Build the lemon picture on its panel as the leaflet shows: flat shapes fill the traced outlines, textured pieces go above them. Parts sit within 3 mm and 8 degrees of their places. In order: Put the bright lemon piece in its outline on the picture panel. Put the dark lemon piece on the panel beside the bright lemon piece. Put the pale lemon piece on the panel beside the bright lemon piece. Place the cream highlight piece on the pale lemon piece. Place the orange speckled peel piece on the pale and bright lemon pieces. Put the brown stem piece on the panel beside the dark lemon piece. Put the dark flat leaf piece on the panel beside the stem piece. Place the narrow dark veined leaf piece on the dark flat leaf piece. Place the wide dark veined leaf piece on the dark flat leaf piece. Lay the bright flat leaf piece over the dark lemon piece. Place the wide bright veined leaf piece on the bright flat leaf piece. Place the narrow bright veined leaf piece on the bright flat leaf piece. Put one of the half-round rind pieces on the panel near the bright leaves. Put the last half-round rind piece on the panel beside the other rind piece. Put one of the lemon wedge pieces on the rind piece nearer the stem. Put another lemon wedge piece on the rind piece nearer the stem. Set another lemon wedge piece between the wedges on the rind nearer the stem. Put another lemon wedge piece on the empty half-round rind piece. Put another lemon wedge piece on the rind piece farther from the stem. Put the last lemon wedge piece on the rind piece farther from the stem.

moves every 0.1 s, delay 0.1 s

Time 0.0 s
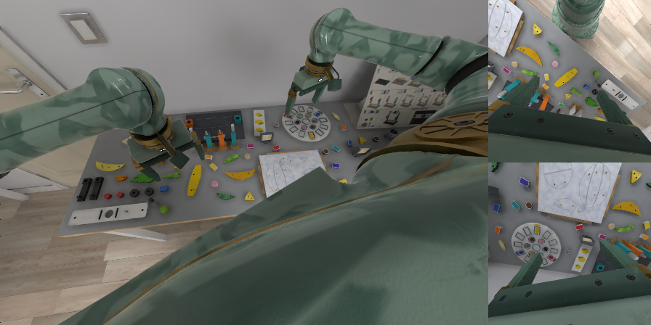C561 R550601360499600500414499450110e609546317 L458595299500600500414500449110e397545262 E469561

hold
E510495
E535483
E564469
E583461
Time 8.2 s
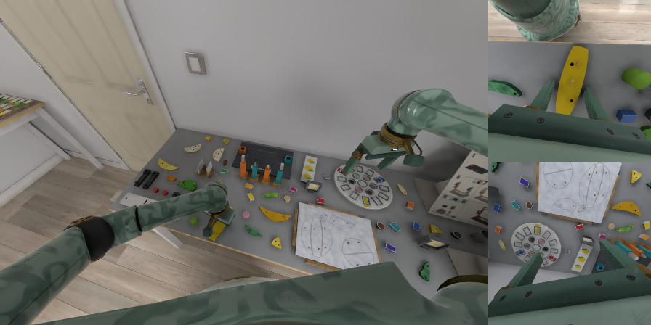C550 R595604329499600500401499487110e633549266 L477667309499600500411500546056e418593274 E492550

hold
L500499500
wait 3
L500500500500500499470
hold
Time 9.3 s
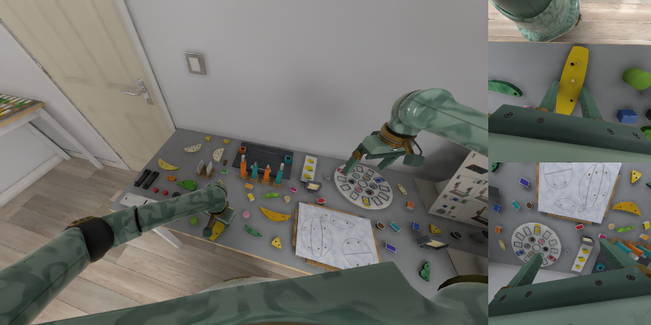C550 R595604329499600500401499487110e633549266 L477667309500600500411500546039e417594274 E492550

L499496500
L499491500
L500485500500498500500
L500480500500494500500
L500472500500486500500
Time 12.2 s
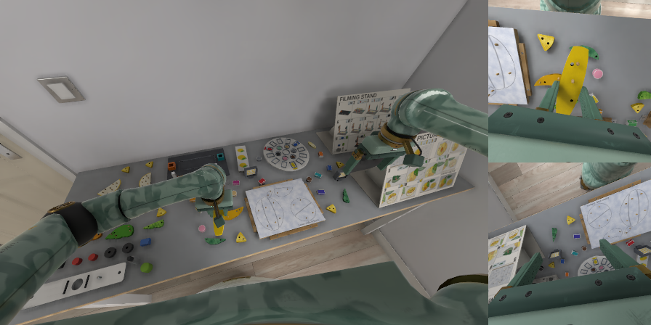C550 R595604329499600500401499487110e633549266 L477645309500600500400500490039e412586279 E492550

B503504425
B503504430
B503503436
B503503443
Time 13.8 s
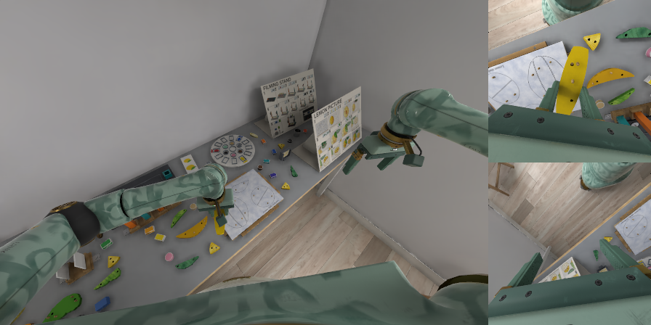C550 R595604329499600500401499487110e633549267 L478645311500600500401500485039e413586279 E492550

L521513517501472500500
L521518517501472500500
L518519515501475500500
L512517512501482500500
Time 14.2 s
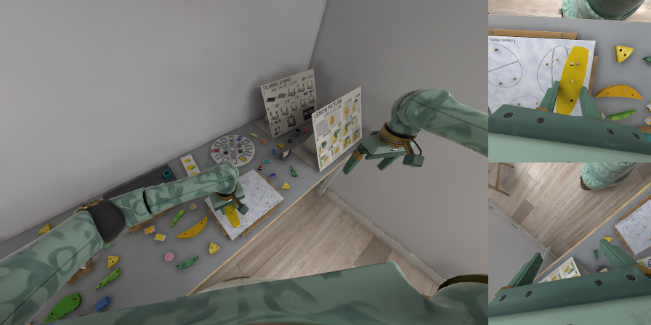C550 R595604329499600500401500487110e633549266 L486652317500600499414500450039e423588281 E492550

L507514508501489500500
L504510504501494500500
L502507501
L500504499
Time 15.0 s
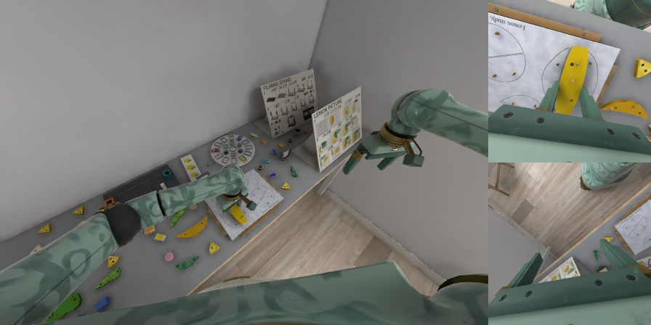C550 R595604329499600500401499487110e633549266 L489658320500600500422500437039e431591281 E492550

L500502500
L500504500
L501505499
L500505499500500499500
L500504500
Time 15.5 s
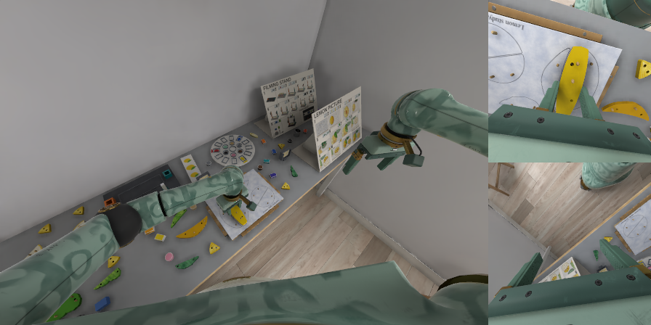C550 R595604329499600500401499487110e633549266 L489660320500600500422500437039e431591280 E492550

L499503501
L499502501
L499503500
L500504500
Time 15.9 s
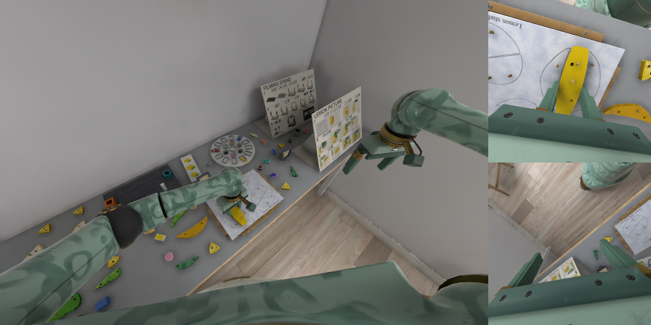C550 R595604329499600500401499487110e633549266 L489662320501600500422500437039e431592280 E492550

L500505499
L500503499
hold
hold
L500501499500500500510
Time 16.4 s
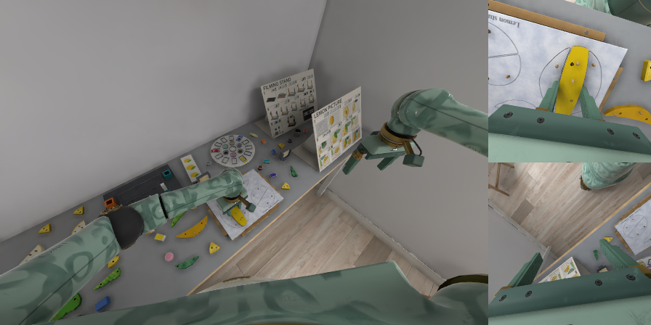C550 R595604329499600500401499487110e633549267 L489663321500600500422500437039e432592280 E492550

L500500499500500500508
L500499500
L500498500
L500493500
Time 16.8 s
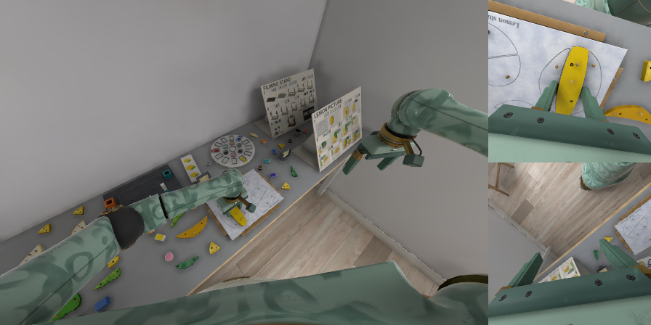C550 R595604329499600500401499487110e633549266 L489663320500600500422500437047e432592279 E492550

L499488499500501500500
L494482497500506500500
L488477495500513500500
L480473490500524500500
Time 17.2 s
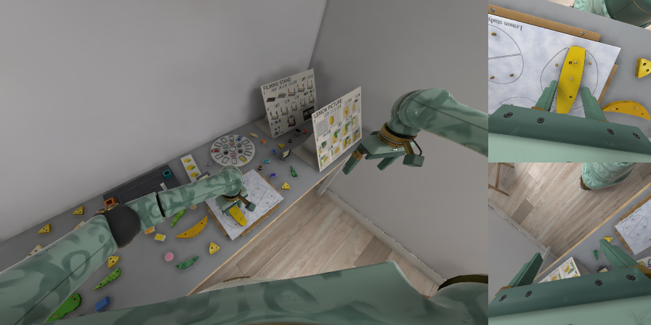C550 R595604329499600500401499487110e633549266 L487657320501600500419501442047e427590280 E492550

L472472486499534500500
L467479484499540501500
L466488483499541501500
L467495483499540500500
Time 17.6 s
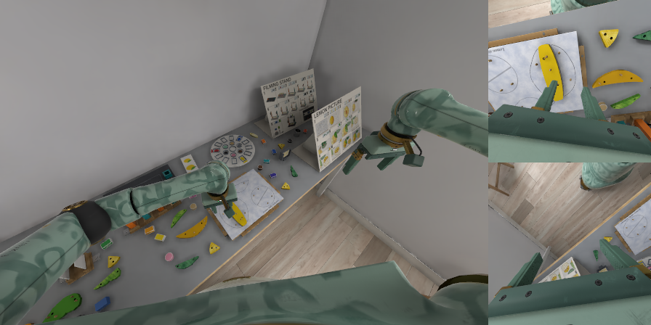C550 R595604329499600500401499487110e633549266 L478648315500600500402501480047e415586279 E492550

L467499483500540500500
L467502483500540500500
L467504483499539500500
L470507484499536500500
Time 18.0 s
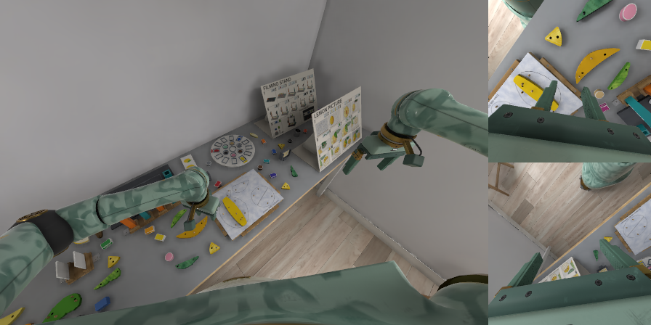C550 R595604329499600500401499487110e633549266 L462647307501600500411500545047e398584271 E492550

L475509487500532500500
L482509491500523500500
L488509493500514500500
L494508497500507500500
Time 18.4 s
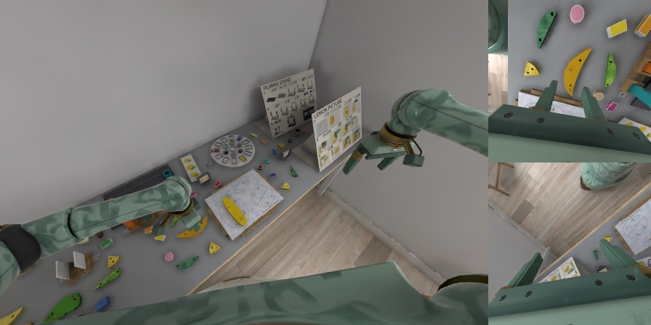C550 R595604329499600500401499487110e633549266 L453650302501600500434501575047e393583266 E492550

L498506499
L500504500
L500503499
hold
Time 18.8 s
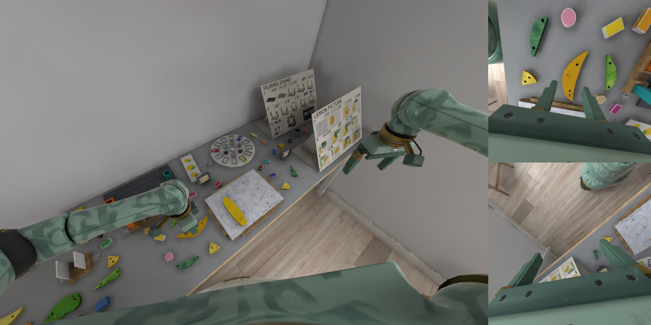C550 R595604329499600500401499487110e633549266 L451653302501600500439501579047e392584264 E492550

hold
hold
L500507500500500501505
L500514500
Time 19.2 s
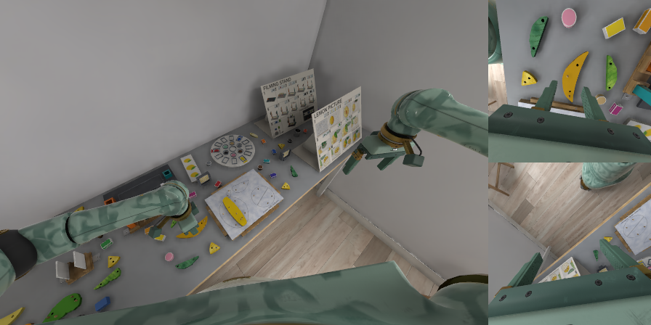C550 R595604329499600500401499487110e633549266 L451654302500600500439500579052e392585264 E492550

L500519499500501500500
L499521498
L499520499
L500516500
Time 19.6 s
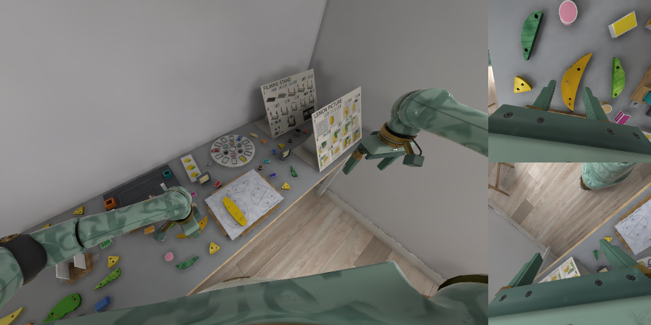C550 R595604329499600500401499487110e633549266 L451662301500600499440500580052e394587263 E492550

L501510499
L500505499
L500502500
hold
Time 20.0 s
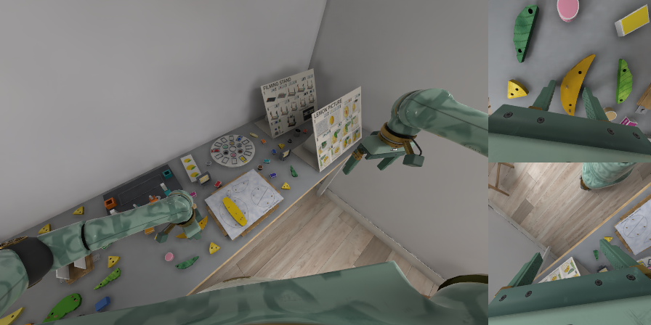C550 R595604329499600500401499487110e633549266 L451666301500600500440500580052e395589262 E492550

hold
hold
L499500499
hold
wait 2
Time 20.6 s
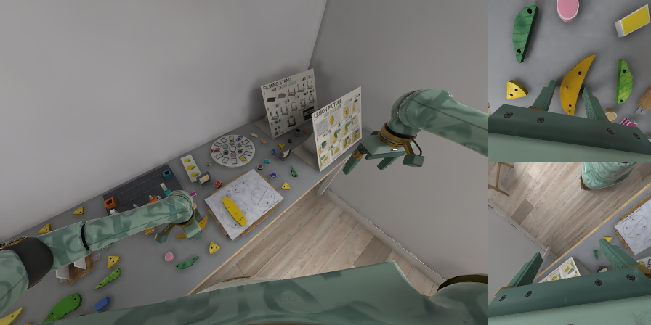C550 R595604329499600500401499487110e633549266 L451666301500600500440500580052e396589262 E492550

L500499500500500500470
hold
hold
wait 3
L500497500
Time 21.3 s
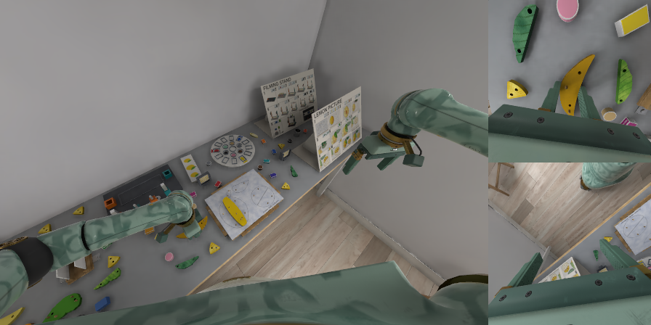C550 R595604329499600500401499487110e633549266 L451666301500600500440500580034e395589262 E492550

L500491500
L502485501500498500500
L505480502500495500500
L512473507500488500500
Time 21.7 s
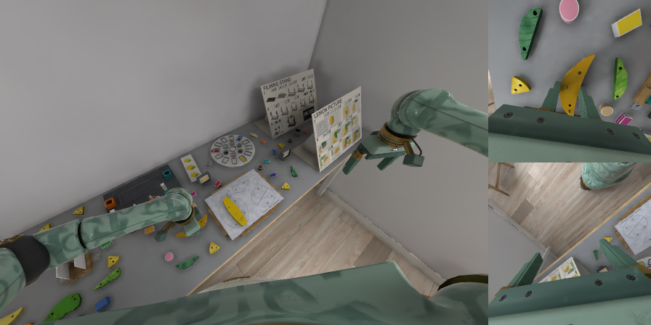C550 R595604329499600500401499487110e633549266 L452662302500600500438500578034e395588262 E492550

L522464512500478500500
L529464517500471501500
L533474519500467501500
L535485519500465500500
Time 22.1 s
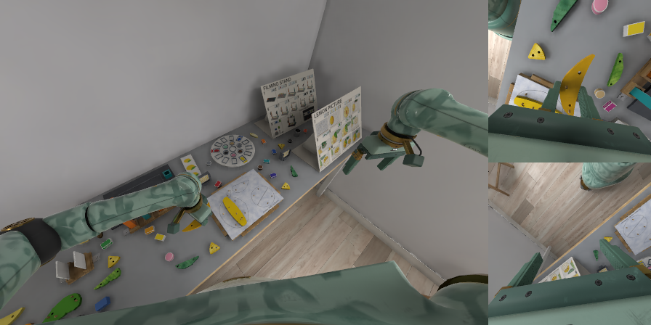C550 R595604329499600500401500487110e633549266 L463647308500600500412500547034e402585273 E492550

L535492519500465500500
L535496519500465500500
L535499519500465500500
L536503519501464500500
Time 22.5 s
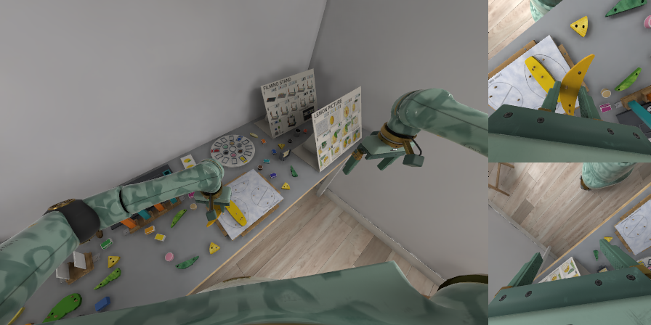C550 R595604329500600500401500487110e633549266 L478645316499600499400499497034e417585282 E492550

L535507520501464500500
L533512518501466499500
L530518516502470499500
L523521512502477500500
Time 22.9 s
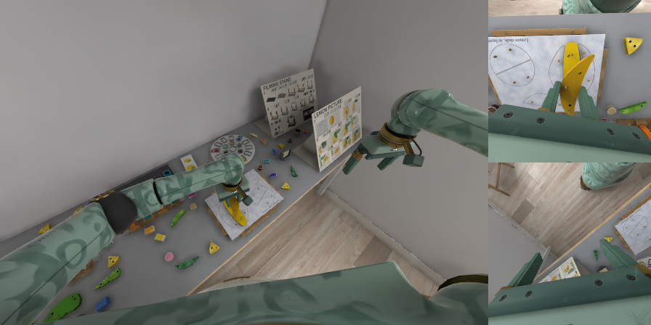C550 R595604329500600500401500487110e633549266 L492651324500600499413499450034e434586285 E492550

L515518508501485500500
L507513504501492499500
L502509502
L500506500
